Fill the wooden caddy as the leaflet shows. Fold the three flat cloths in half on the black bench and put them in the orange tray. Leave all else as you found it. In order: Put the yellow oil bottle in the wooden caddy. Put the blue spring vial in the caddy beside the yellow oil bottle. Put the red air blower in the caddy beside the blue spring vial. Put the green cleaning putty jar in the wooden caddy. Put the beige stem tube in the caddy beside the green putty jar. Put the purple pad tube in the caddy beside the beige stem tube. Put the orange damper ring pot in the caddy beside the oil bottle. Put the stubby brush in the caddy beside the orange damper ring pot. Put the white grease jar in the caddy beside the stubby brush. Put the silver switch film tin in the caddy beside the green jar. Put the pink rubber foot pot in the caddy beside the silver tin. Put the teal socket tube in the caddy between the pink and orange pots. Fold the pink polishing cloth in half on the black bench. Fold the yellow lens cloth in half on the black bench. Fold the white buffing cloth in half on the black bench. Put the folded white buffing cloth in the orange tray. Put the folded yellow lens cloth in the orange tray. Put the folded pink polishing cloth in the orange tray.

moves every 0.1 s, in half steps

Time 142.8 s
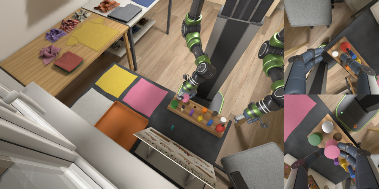C559 R558718373500600499595500530031t500475645i512523647m488524647e569663465 L623705325500600500401500488045t500531645i512469646m488469646e669663408

R544538525
R530552517
R518562512
R509562508
R505552504
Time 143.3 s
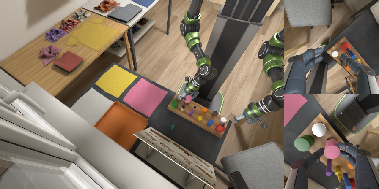C559 R563728376501600499594500534031t500475645i512523647m488524647e567662468 L623705325500600500401500488045t500531645i512469646m488469646e669663408

R503538503
R502524501
R500514503
hold
hold
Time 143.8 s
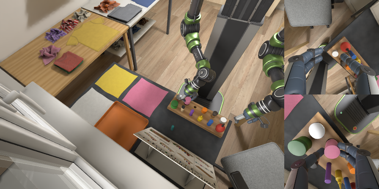C559 R563733376501600499594499534031t500475645i512523647m488524647e567662467 L623705325500600500401500488045t500531645i512469646m488469646e669663408

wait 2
R502502501
R502504501
R502508501
R500508503
R500510503
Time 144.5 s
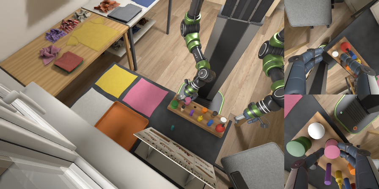C559 R563734376501600499594499534031t500475645i512523647m488524647e567662467 L623705325500600500401500488045t500531645i512469646m488469646e669663408

R500510503
R500512503
R502512501
R500512500m500491497
R500512500
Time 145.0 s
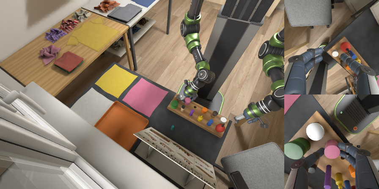C559 R563736376501600499594499534031t500475645i512523647m488524647e567662467 L623705325500600500401500488045t500531645i512469646m488469646e669663408

R499512502
R500512503
R500512503
R502512501
hold
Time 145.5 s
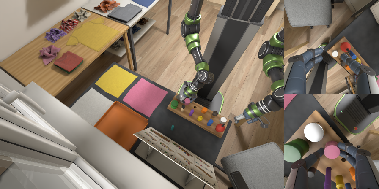C559 R563739376501600499594499534031t500475645i512523646m488524646e567662466 L623705325500600500401500488045t500531645i512469646m488469646e669663408

R502506501
R500498503
hold
hold
hold
hold
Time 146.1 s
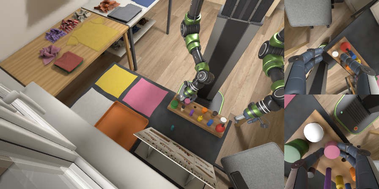C559 R563739376501600499594500534031t500475645i512523646m488524646e567662466 L623705325500600500401500488045t500531645i512469646m488469646e669663408

hold
R502500501t500506499i500495499m500495499
Rt500501500i500499500m500499500
Rt500499500i500501500m500501500
Rt500498500i500503500m500503500
Rt500497500i500504500m500504500
Rt500494500i500508500m500506500
Rt500493500i500508500m500507500
hold
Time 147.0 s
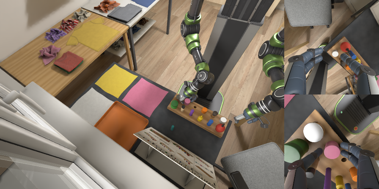C559 R563739376501600499594499534047t500467645i512532647m488532646e567662466 L623705325500600500401500488045t500531645i512469646m488469646e669663408

hold
hold
R500494503t500499500i500501500
R500486503
R500474503
R502460501
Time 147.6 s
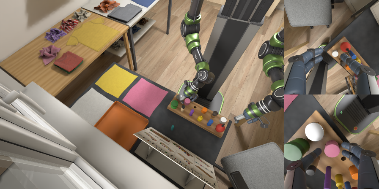C559 R563737376501600499594500534051t500465645i512534647m488534646e567662466 L623705325500600500401500488045t500531645i512469646m488469646e669663408

R502446501
R502438501
R500436503
R500442503
R500448503
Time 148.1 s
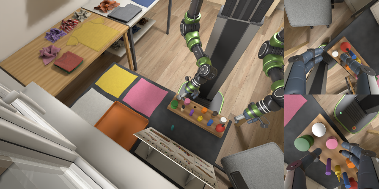C559 R563727376501600498594500534051t500465645i512534647m488534646e567662468 L623705325500600500401500488045t500531645i512469646m488469646e669663408

R499458502
R500470500
R500482500
R502490501
hold
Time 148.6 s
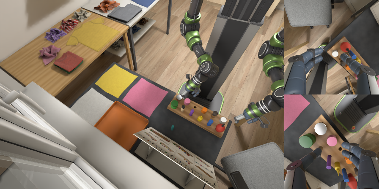C559 R563721376501600499594499534051t500465645i512534647m488534646e567662468 L623705325500600500401500488045t500531645i512469646m488469646e669663408

hold
hold
R493500492500498500500t500506500i500495500m500495500
R485498477t500510500
R473498460502496501500t500505500i500495500
R464498445502496501500t500505500i500495500m500495500
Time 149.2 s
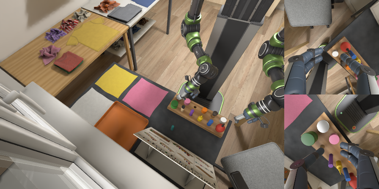C559 R561721373501600499594499535040t500472645i512529647m488529646e568662466 L623705325500600500401500488045t500531645i512469646m488469646e669663408

R458498435502494501500i500495500m500495500
R454498429i500495500m500495500
R454496427500494503500t500503499i500497499m500498499
R454496427499494502500t500501500i500499500m500499500
R453496428499494502500
